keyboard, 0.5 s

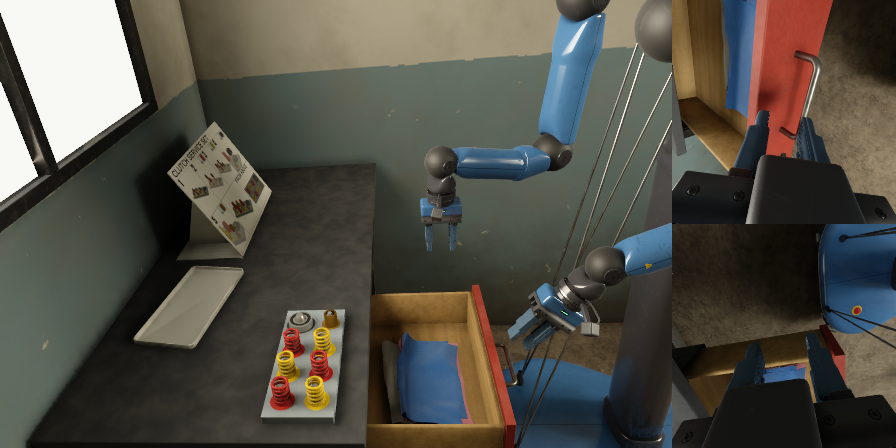R 199 697 1135, 0 100 0, 100 0 -8, 46. L 316 760 844, -64 77 5, 76 64 -7, 31. Base. Camera 1545, -5 48 88, 100 9 0

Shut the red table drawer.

L> d2 f44
